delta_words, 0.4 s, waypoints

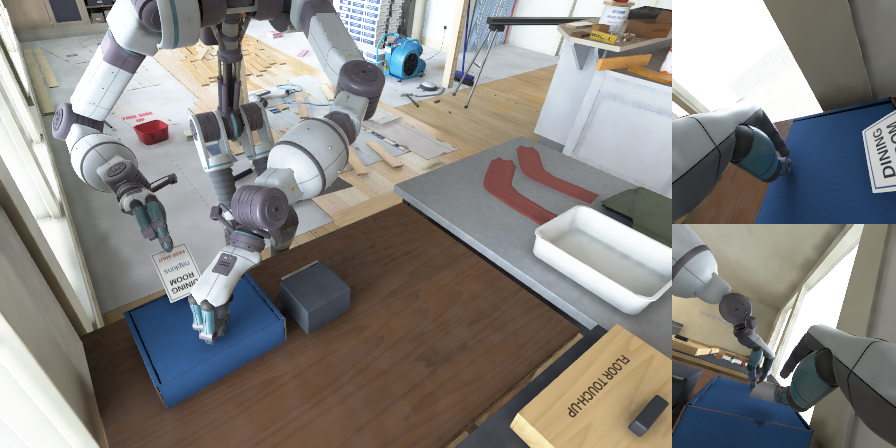R -344 572 647, 51 58 -63, 19 -80 -58, 6, tips 21 39 153, 24 77 155, 9 54 93. L -212 637 478, -8 97 -23, 35 24 91, 0, tips 21 -46 153, 25 -70 155, 8 -54 93. Base. Camera 736, 2 61 79, 100 -3 0

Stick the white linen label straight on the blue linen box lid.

R down 1 open 1t500500500i500500500m500500500 L left 1 down 5t501504501i500500500m500500500 B500500500
